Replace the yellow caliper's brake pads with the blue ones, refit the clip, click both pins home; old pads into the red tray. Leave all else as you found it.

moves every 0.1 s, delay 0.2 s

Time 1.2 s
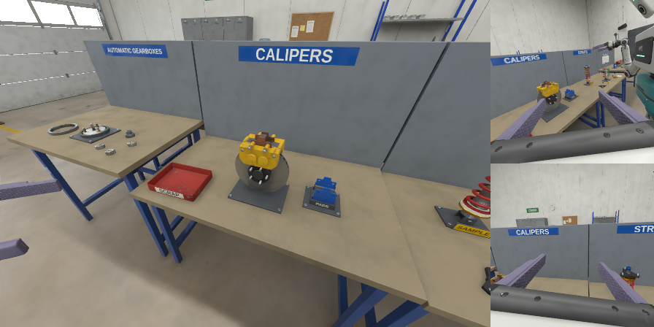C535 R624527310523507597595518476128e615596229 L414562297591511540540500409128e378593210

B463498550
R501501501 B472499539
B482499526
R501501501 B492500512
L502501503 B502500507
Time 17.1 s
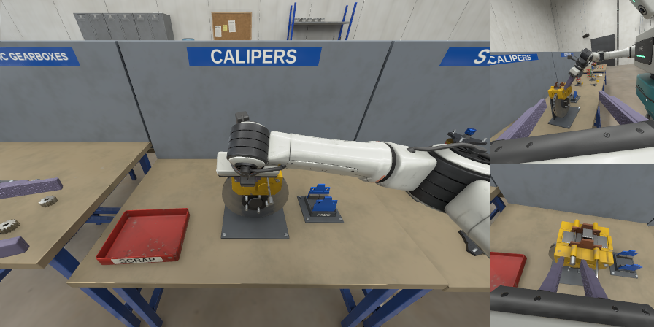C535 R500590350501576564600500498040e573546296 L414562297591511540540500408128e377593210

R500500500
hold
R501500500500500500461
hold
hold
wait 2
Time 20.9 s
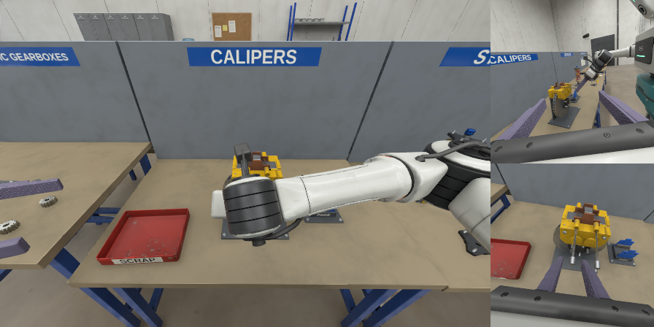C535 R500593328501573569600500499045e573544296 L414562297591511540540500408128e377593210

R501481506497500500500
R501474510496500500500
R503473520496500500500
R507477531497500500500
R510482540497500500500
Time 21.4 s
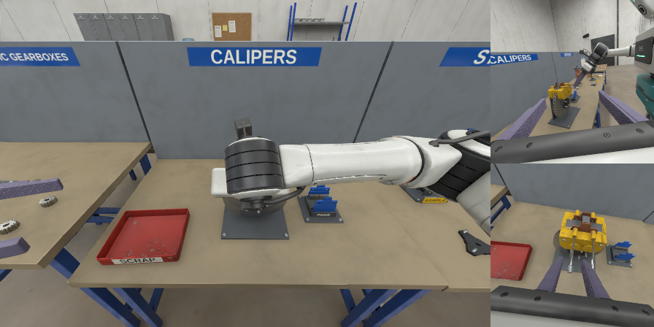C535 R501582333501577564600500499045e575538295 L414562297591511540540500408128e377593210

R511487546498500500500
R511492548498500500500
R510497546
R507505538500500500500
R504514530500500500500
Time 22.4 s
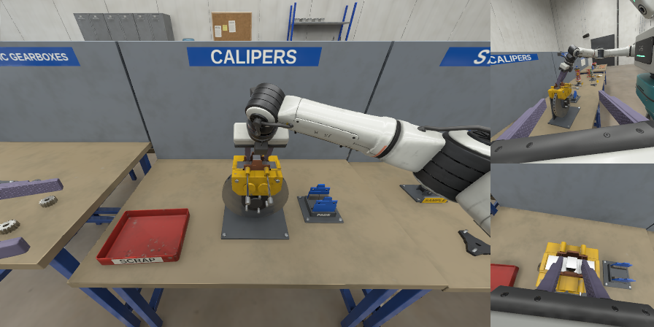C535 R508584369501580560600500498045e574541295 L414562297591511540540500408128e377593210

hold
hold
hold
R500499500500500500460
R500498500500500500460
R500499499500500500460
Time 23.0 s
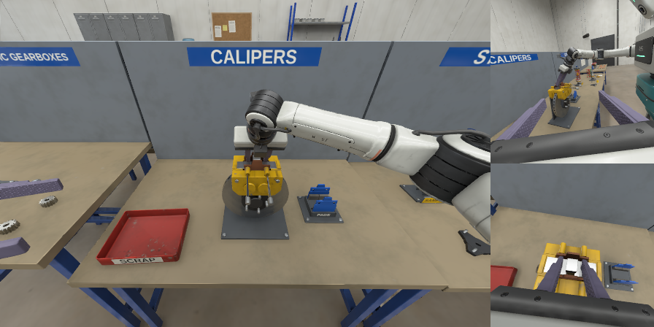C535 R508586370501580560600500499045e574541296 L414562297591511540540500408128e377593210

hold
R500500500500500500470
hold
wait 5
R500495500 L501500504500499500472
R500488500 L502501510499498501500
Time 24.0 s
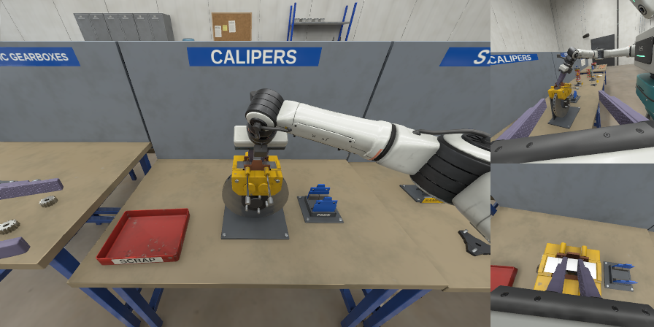C535 R508585370501580560600500499025e574541295 L414562297591511540540500408128e377593210

R500478500 L503502519498497501500
R501472499 L505503528497495502500
R507473498 L508505539496492503500
R516479496 L510505546496491503500
R530487494 L513505549495490503500
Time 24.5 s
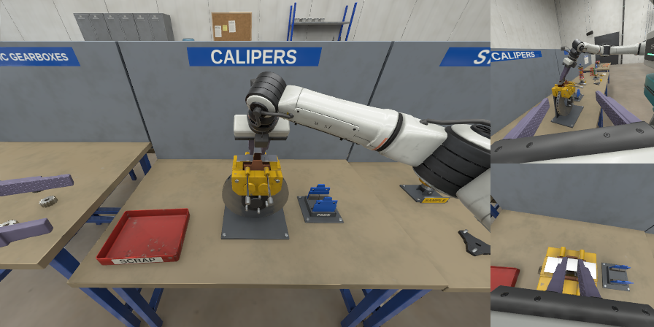C535 R509575370501580560600500499025e574536295 L416563307588515545546498411100e374590215

R540495492 L516505550495490503500
R548499490e543499484 L519504550495490503500
R551500489e545501480 L521503549495490503500
R552500488 L524502547496490503500
R552502488 L527502545496490503500
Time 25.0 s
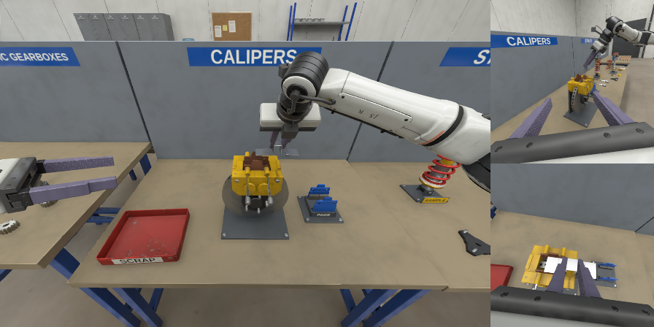C535 R529570365501580561600500499025e594535287 L425566335578525557560493420100e370580230

R551506488 L531502542495490503500e510496539
R549512487 L534501539495490503500e515499540
R545520486 L537500535496491503500e519499541
R540528485 L540499532496491503500e523499541
R532537485 L543499529495490503500
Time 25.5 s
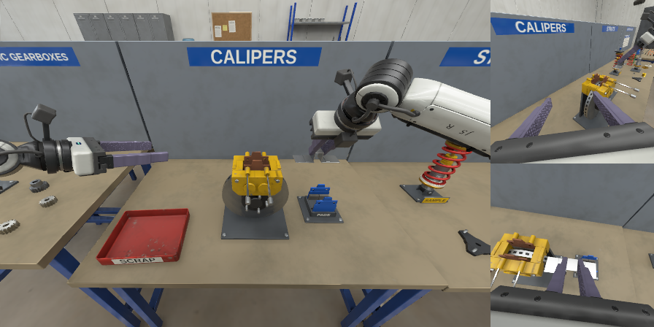C535 R557574358501580560600500499025e616541271 L442567358566535567573490433100e376577252

R524543485 L545499525495490503500
R516548486 L547500519496490503500
R510550488 L548500514495490503500
R505551488 L549500509495490503500
R503551488e504510491 L549501503495489504500
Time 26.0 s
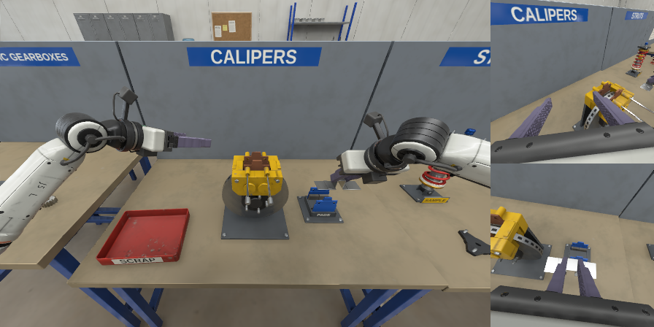C535 R571598350501580560600500499025e625549257 L467567371551545574585490448100e394576273

R502551488 L549502496494488504500
R503551489 L547503489493488504500
R503552489 L543505481492487505500
R502550489 L538506475492486505500e543478518
R502547489 L530506471492486505500e534470515
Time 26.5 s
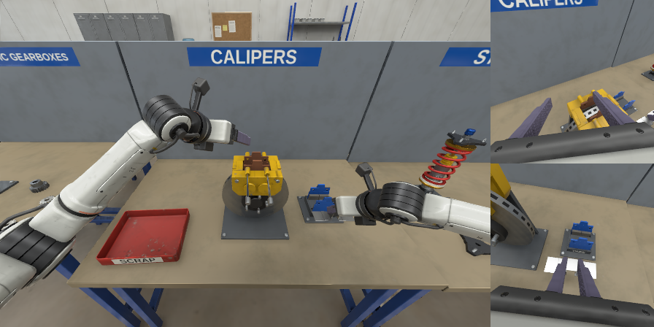C535 R573627344501580560600500499025e626557253 L493569369530558576595492469100e421570288

R501543491 L521507470493486505500e529467512
R500535494 L515506473494489504500e523472508
R501525497 L510505478495492503500e517481504
R500517499 L506504485496494502500e511487502
R500511499 L503503491497496501500e508489502
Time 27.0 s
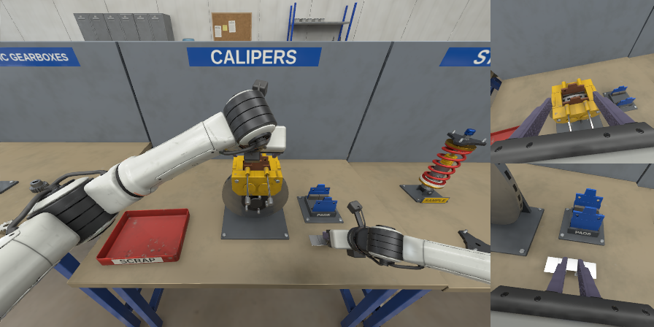C535 R574651339501580560600500499025e624565254 L506572354505568573600499494100e436555293

R500505500
L501500499
hold
hold
R500500500500500500540 L500504504
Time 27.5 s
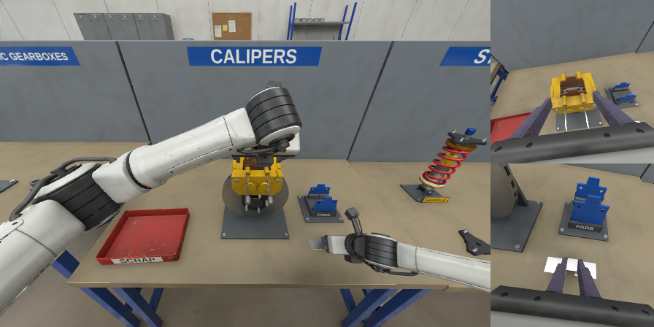C535 R574654339501580560600500499025e623566254 L508572350501571571600500499100e438552294

R500500500500500500540 L500509508e496497500
R500500500500500500540 L500516514e493493500
R500500500500500500540 L500521520e494490501
R500501499500500500540 L500524521
R500499500500500500540 L500522520
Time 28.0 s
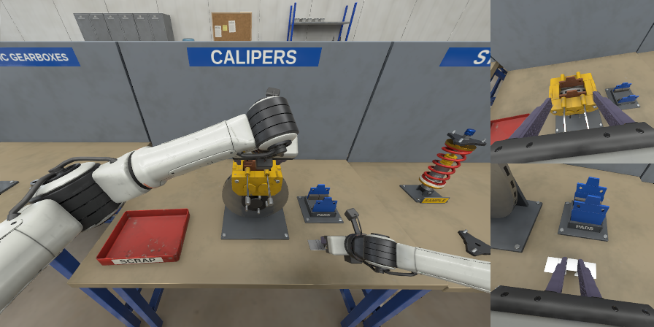C535 R574655339501580560600500499048e623567254 L508579355501571571600500499100e436551294

R500494501500500500535 L501517514
R500490500 L500510509500501500500
R501482503 L500505504
R503474507e503487500
R506468516501500500500e503485501
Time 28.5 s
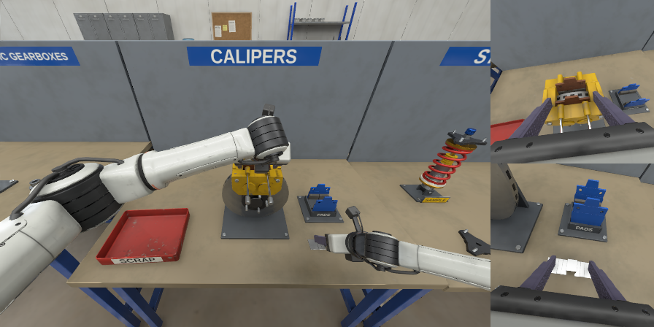C535 R574651339501580560600500499099e624564254 L508587363501571570600500498100e437552294

R509465525502500500500e502486503
R511465529502500500500e501488504
R511465529502500500500e500488505
R509470525502500500500
R507476520502500500500
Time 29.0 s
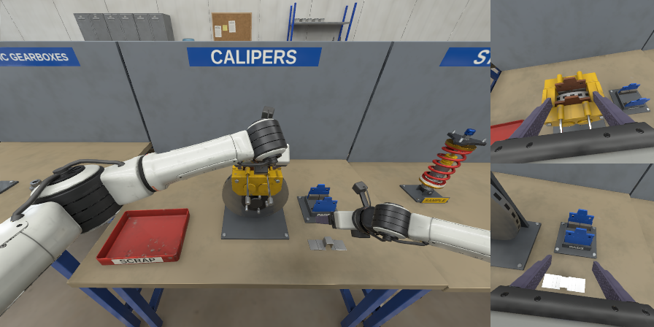C535 R578633351501578562600500499100e625557255 L508588363501571570600500498100e437553294

R505484514
R503490508
R501495504
hold
hold
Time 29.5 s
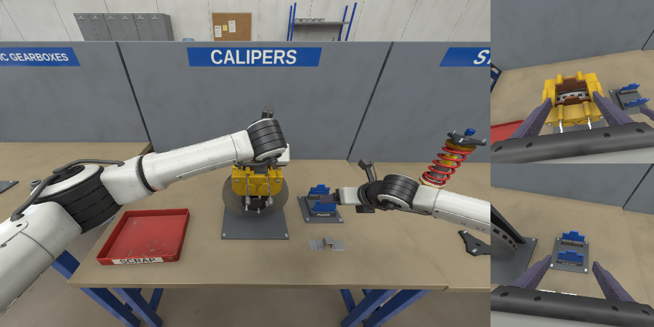C535 R582623359501577564600500499100e625555257 L508588363501571570600500498100e437553294

hold
R499504503 L500500500500500500460
R499509508501500500500 L500500500500500500460
R499517514 L500500500500500500460
R498524519
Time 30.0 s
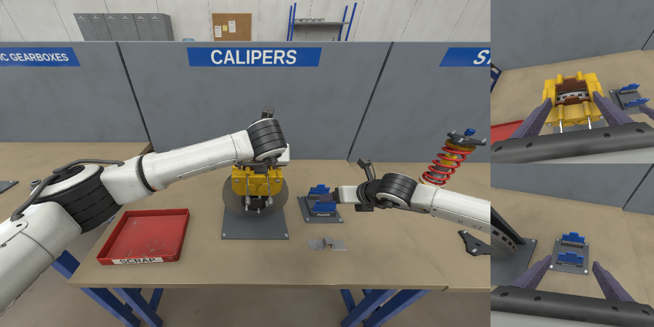C535 R581625361501577564600500499100e624556259 L508588363501571570600500498100e437553294

R498525521 L500500500500500500460
R499523518 L500500500500500500490
R500516513 L500500500500500500490
R501511508 L500500500500500500490
R501505504
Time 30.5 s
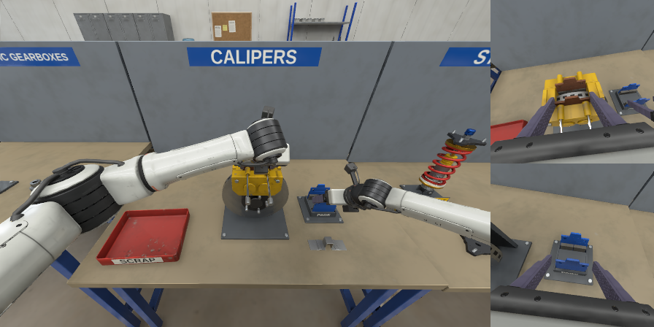C535 R581637371501577564600500499100e617562266 L508588363501571571600500498084e437553294

R500501501
hold
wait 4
R500500500500500500460 L500495500
R500500500500500500460 L500488500
R500500500500500500460 L500475500
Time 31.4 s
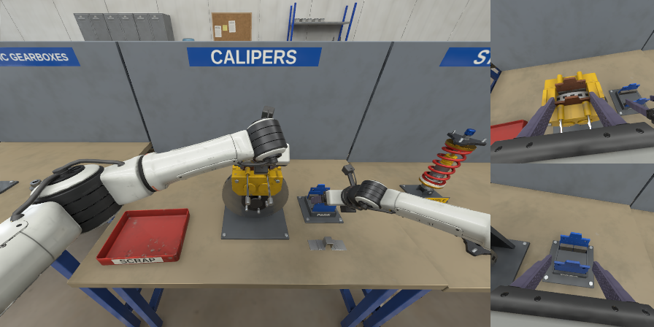C535 R581638372501577564600500499100e616563267 L508588363501571570600500498084e437552294

R500499499500500500460 L500461500
R500498499500500500490 L500453498
R500498499500500500490 L500454497
R500498499501500500490 L497459498502501500500
L493464498502502501500
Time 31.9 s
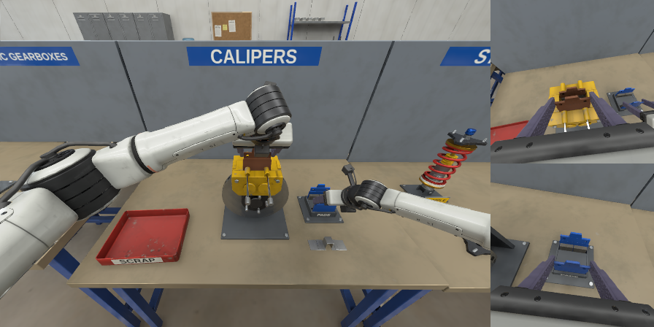C535 R581638372501577564600500499084e616563266 L508571363501572569600500498084e438543294

L483480498500504504500
L473490500500506506500
L461493500499508509500
L454492499499510511500
L450493500499511511500
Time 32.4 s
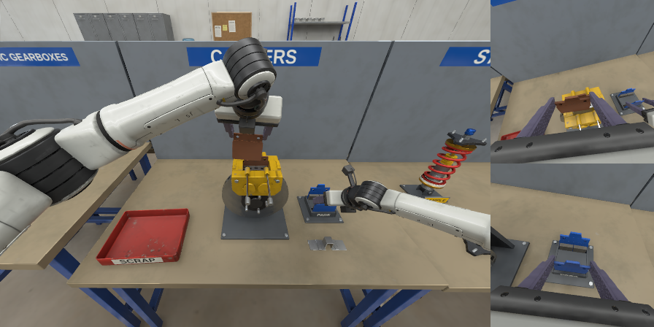C535 R581638372501576564600500499084e616563267 L496560363501571570599509488084e428537293

L448495500499512512500
L449497500499513513500
L452500499500513513500
L455503499500513513500
L456506499499513514500
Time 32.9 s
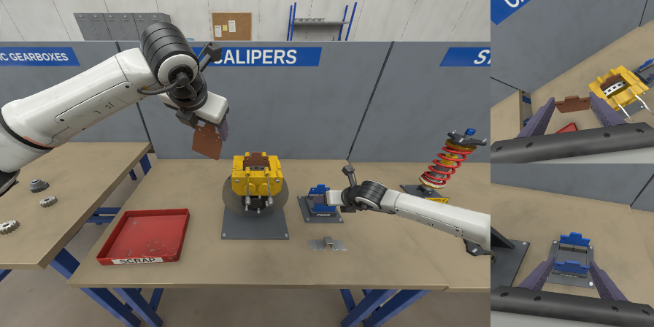C535 R581638372501576565600500499084e616563267 L468557364501572569588531466084e404537287

L457507500499513514500
L458508500499513513500
L459509499499513513500
L461510498499514513500
R500496500e500495502 L463511498499514513500
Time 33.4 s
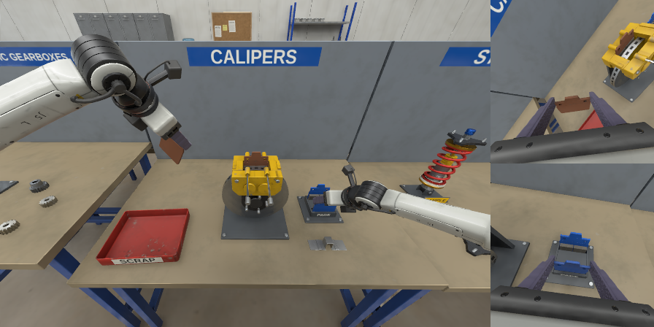C535 R581638372501576565600500499084e616563267 L444562364501573568566551445084e387539276

R500491500 L465513498499513513500
R500484500 L467515497500513513500
R500479499 L469516496500514513500
R500474499 L470517496499514513500
R498472499 L472518496499513513500
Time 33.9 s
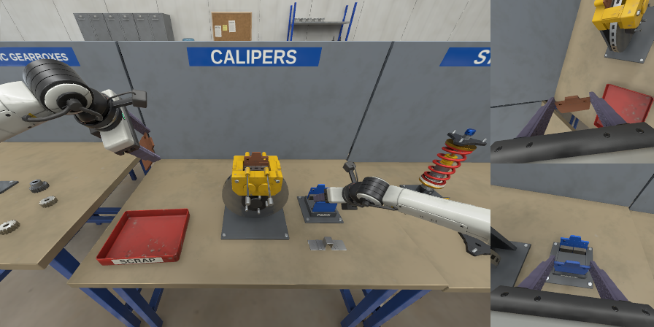C535 R581633372501576564600500499084e617560266 L425571363501574567535563430084e376543265

R494468500 L474520496499513513500
R489464499 L476522495499514513500
R486460499 L476522495499514513500
R485460499 L478522494499514513500
R484460499500500500500e496483508 L481522493499514513500
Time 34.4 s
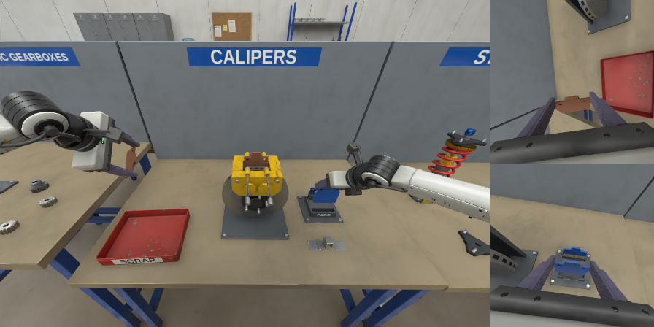C535 R576615371501577564600500499084e618554267 L411583361500576565499565424084e370546255

R485460499 L483524493499514512500
R485459499 L485524493500513512500
R484460499 L487524491500513513500
R483461499 L490524491499514513500
R481462499 L491525490499514512500
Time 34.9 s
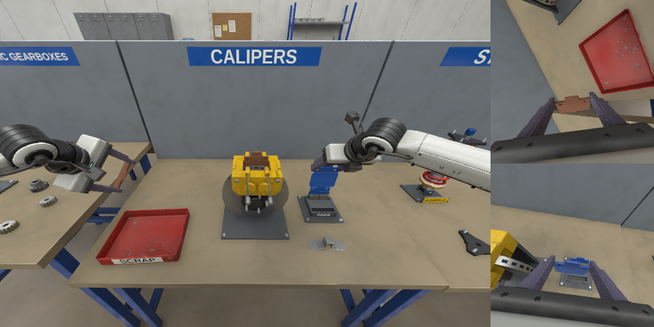C535 R568592371501577564600500499084e616546271 L402596357499576565464560429084e366548248

R478464498 L493526490499514512500
R474465498 L495525489499514512500
R471468497 L496525489499514512500e498501494
R469472497 L497525489499514512500e499501496
R466476496 L498525488499514512500e499504495
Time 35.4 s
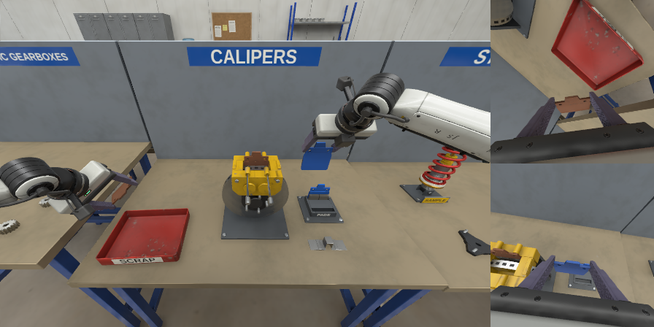C535 R554573370501577564600500499084e608538278 L398611352499578563433546442084e364550243

R463479496 L498525488499514512500e499505495
R461484496 L498525488500514512500e499502496
R460488495 L498524488500514512500
R460492495 L499523488499514512500
R459495495 L500523488498514512500
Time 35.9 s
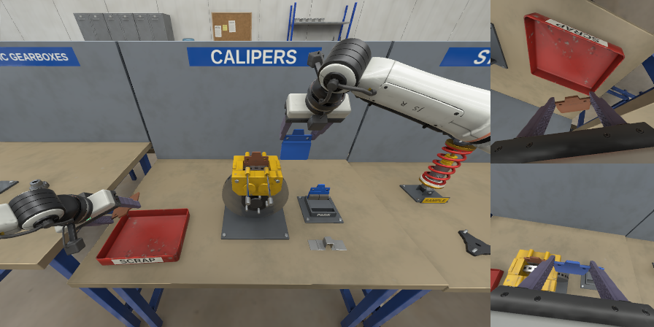C535 R534563368501577564600500498084e594532287 L397626346498578562411527464084e363552240

R460498495 L500523488499514511500
R463499495 L499522488500514511500
R470500495e477494506 L500519489499512510500
R476500496 L501515492499510508500
R484499498 L500510494500507505500
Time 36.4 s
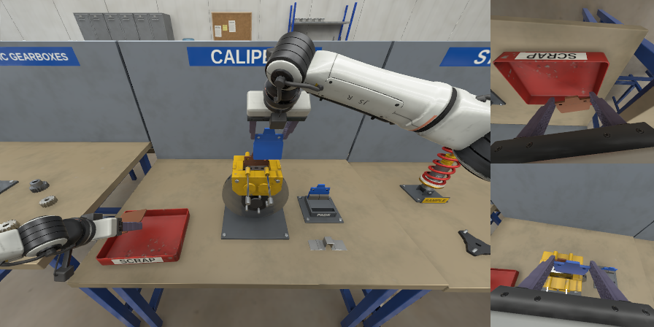C535 R513563366501577564600500498084e579529293 L397639339498579561401506489084e364554239

R491499499 L499505496501504503500
R497499499 L500501498
R499499499 L501499500500500501500
L501499500
L500499500
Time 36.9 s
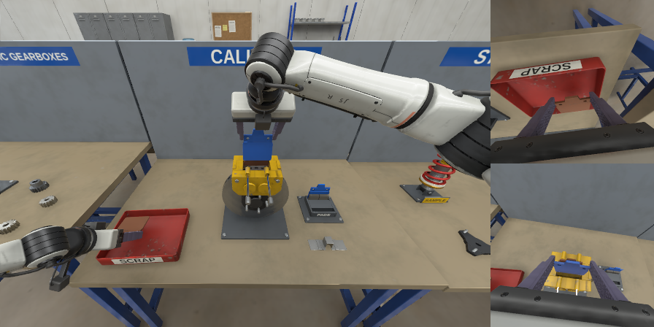C535 R508563366501577564600500499084e575528294 L397642338498580560400500496084e364555239

R500499499
R500503498 L498502500
R501507498 L498507501
R501512497 L497515502501500500500
R501515496 L496521502502500500500
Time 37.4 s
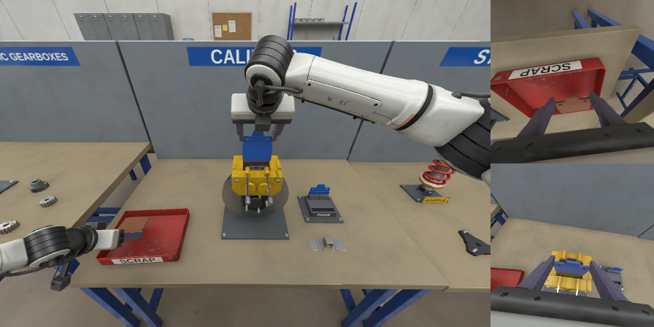C535 R508565365501577564600500499084e575529294 L396644338498580560400500496084e364555240

R500514496 L496522502
R500510497 L498520501
R500507498 L499514500
R501506499 L500508500
R501507499 L500503500
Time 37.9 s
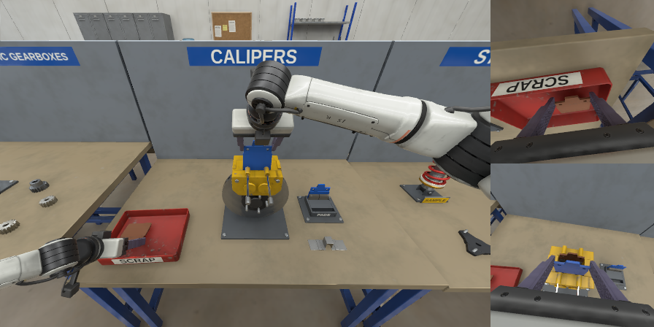C535 R508572364501577564600500499084e577533294 L395655339498579561400500496084e366560243

R500508499
R500508499
R500506499
hold
hold
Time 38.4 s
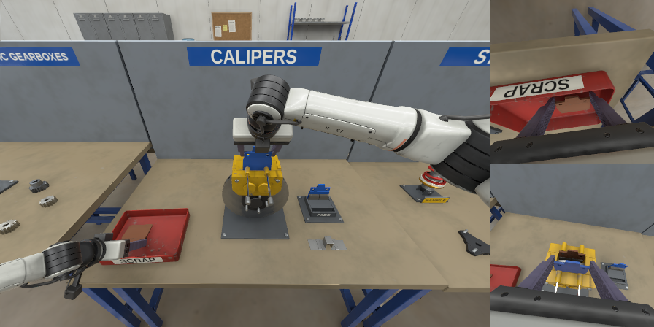C535 R508577364501577564600500499084e577535294 L395656339497579562400500496084e366561243

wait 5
R500502499 L500504501500501499515
R500507499
R500512499
R499515500
R499516500
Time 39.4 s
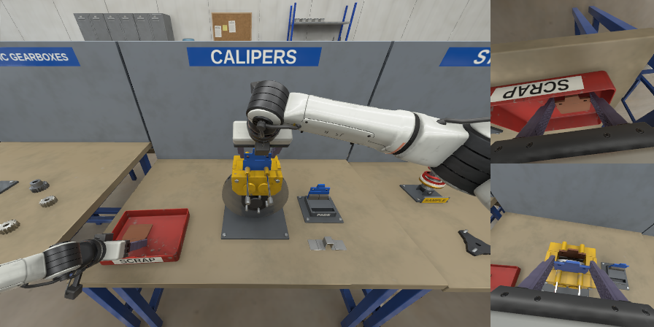C535 R508579364501576565600500499084e578537294 L395657339499578562400501497098e366561243

R500515499
R500512499
R500509499
hold
R500501499
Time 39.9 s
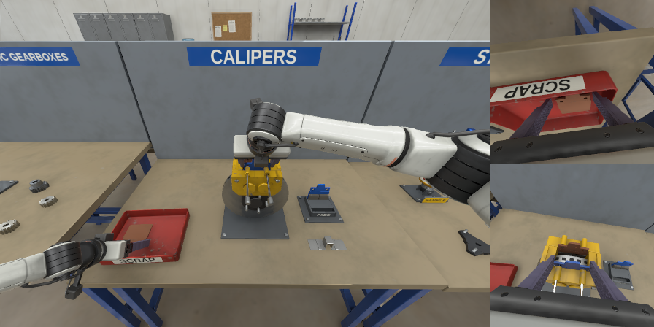C535 R508587364501576565600500499084e578541294 L395657339498579562400501497098e366561243

hold
hold
hold
R500500500500500500516 L498496499
L498490499
R500499499 L500478500500500500500
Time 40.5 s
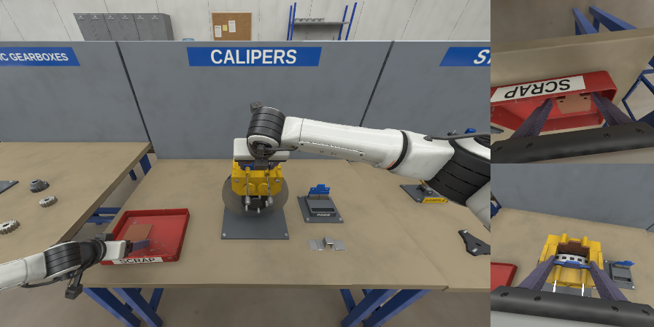C535 R508588364501576564600500499084e578541294 L395656339498579562400501497099e366561243

L501468501
L506459503
L513455505e496483496
L522455508501500500500
R500500500 L529459510501501500500
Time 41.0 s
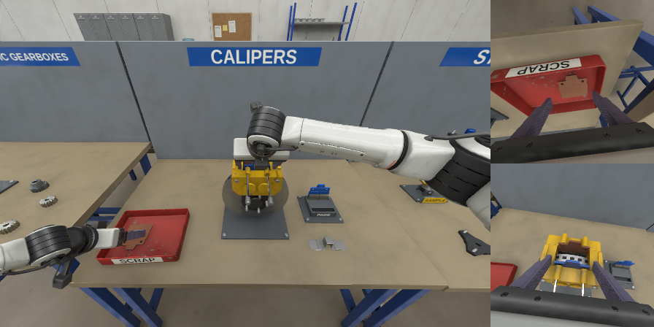C535 R508588364501576565600500499100e578541294 L398638340498579562400501497099e364554240

R500496500 L532461512501501500500
R500490499 L532461512501501500500
R500480496 L533460512501501500500
R502473495 L533460512502501500500
R510474497 L533461512
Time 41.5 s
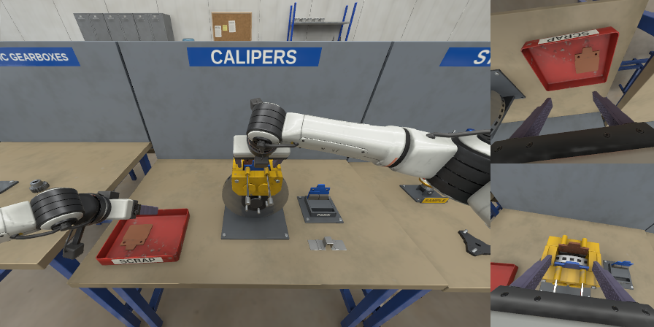C535 R508584363501576565600500499100e578539294 L415615346499577563400500498099e366551248

R519480499 L532461512501501500500e513488526
R531488503 L532460512501501500500e514484526
R540495506 L532461512501501500500e517486527
R546498507 L535463512501501500500
R549499507 L537465512502501500500
